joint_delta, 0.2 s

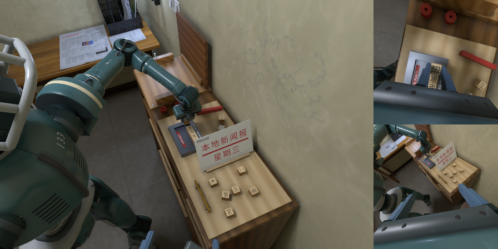R joints 71 42 -41 101 -65 89 -28, 429 -96 1230, -10 76 -64, 99 5 -10, 110. L joints 55 86 -79 110 -112 88 150, 304 498 921, -20 32 -93, 85 53 0, 25. Torso joints 471. Base. Camera 497 -215 1697, -18 65 -74, 98 17 -8

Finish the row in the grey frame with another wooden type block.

L489492493491491485505475 B500500500
